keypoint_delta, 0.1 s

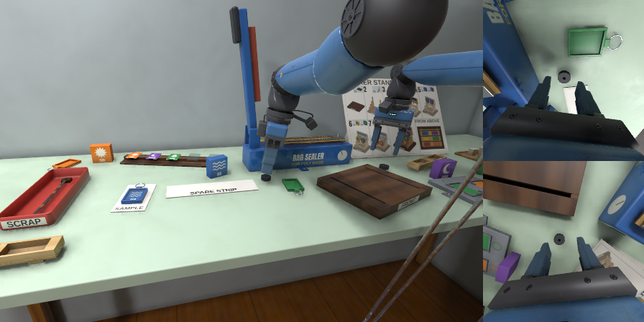R 452 228 719, -3 100 -1, -79 -2 62, 52. L 77 252 615, -16 99 2, -11 0 -99, 48. Base. Camera 299, 1 37 93, 100 -3 0

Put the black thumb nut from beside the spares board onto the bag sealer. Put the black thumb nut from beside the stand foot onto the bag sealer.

R507519498508500503505502499 L500500500 B500500500
